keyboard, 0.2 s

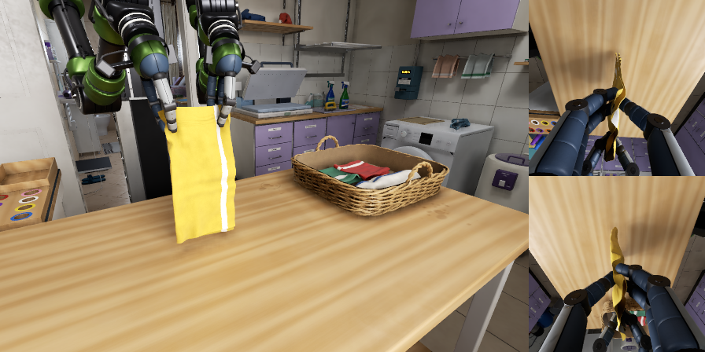R -181 96 527, 17 98 9, -53 1 85, 0, tips 0 -5 147, 12 7 148, -12 6 148. L -93 95 581, -12 99 -10, 53 -2 -85, 0, tips 0 6 147, 12 -5 148, -12 -5 147. Base. Camera 1263, 0 36 93, 100 0 0

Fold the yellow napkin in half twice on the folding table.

R> a2 f5 w3 L> a2 f5 w3
